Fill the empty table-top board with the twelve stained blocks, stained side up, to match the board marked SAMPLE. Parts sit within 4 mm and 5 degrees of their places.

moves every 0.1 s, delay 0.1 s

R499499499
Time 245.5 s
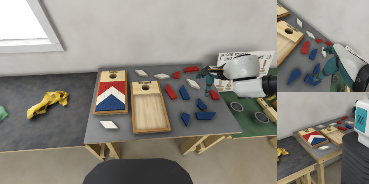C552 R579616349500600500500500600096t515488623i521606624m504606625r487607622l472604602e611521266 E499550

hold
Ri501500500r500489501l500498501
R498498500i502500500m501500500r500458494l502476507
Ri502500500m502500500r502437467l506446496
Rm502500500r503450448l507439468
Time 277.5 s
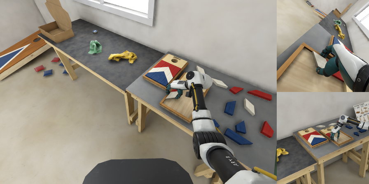C552 R557664372495600504423494563049t516514624i524579626m507578625r490542557l478541552e562621280 E499550

R499492499499500499500m500502500r500499503
R499486499498500498500t499497500i500503500m500503500r500500502l500500502
R499480499497500497500t500498500r500500502
R502479498497500496500r500500502
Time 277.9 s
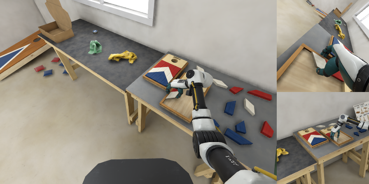C552 R557661372497600503423496563053t515512624i524581626m507581625r490541562l478540556e562620280 E499550

R507483494498499497500r500500502l500500502
R514490489499498498500r500500502
R531495478500496499500r500500502
R546498468500495500500l501500501
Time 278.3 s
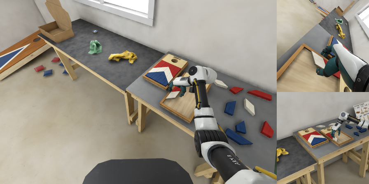C552 R561656369500600500422500562055t515512624i524582626m507582625r490541564l478540558e564619280 E499550

R558499461500494500500r500499501
R560499459499494500500
R559498460500493500500
R558498460500493500500
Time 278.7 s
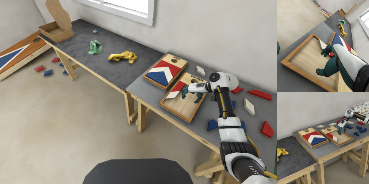C552 R581656355501600500417500556055t515512624i524582626m507582625r490540566l479540559e581618269 E499550

R558498460500493501500
R559498460499494500500
R559498460499494500500
R559498460500494500500
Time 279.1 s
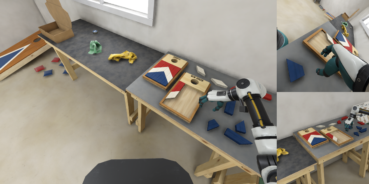C552 R601656342500600501413500549055t515512624i524582626m507582625r490540566l479540559e601609256 E499550

R559499460500494500500
R559499460500494500500
R559502460499493500500
R556504462500493500500
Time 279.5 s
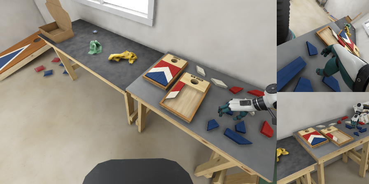C552 R625656325500600501409500541055t515512624i524582626m507582625r490540566l479540559e612596248 E499550

R543507470500495500500
R528507480500497500500
R512505490
R503501496499499499500
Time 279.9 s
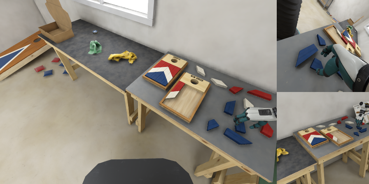C552 R641659315499600501407499536055t515512624i524582626m507582625r490540566l479540559e614592250 E499550

hold
R498498499
hold
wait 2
R497498499
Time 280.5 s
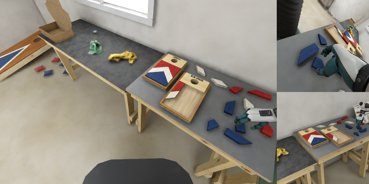C552 R641660314500600500406500535055t515512624i524582626m507582625r490540566l479540559e614593252 E499550

hold
hold
hold
R498505499
R497513499500501500500
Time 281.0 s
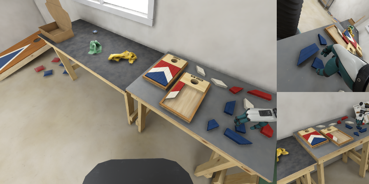C552 R641660314500600500406500535055t515512624i524582626m507582625r490540566l479540559e614593251 E499550

R497518500
R498516500t500501500i499499500m500499500
R498511499t500506500i499497500m500497500r500500499
R498506499t500501500i500499500m500499500r500500501
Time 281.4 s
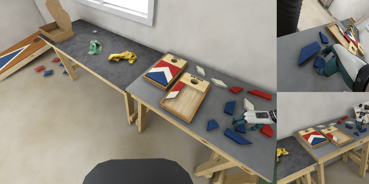C552 R641666315500600500407500536055t515512624i524582626m507581625r490540566l479540559e611596255 E499550

Ri500499500
Rr500500501
hold
Rt500505500i500495500m500495500
hold
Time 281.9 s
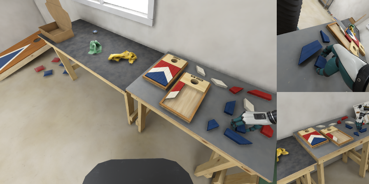C552 R641668315500600500407500536052t515513624i524580626m507580625r490540566l479540559e610597256 E499550

Rt500505500i500495500m500495500
Rt500504500i500494500m500495500
Rt500499500i500494500m500495500
Rt500502499i500499499m500499499
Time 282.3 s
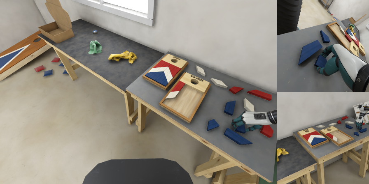C552 R641668315500600500407500536042t515517625i524575626m507575626r490540566l479540559e610596256 E499550

Rt501510499i500498499m500498499r500500498l500500499
Rt501517498i499496499m499497499r500500497l500500497
Rt501516497i499494499m499494498r500500497
Rt501515497i499491499m500492498r500500497l501500498
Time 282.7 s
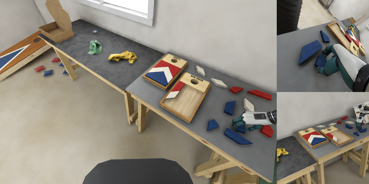C552 R641668314500600500407500536040t515519624i524574625m507574625r490540565l479540558e610596256 E499550

Rr500500497l501501498
Rr500500497l501501498
Rr500500497l500500498
Rr500500497l500500498
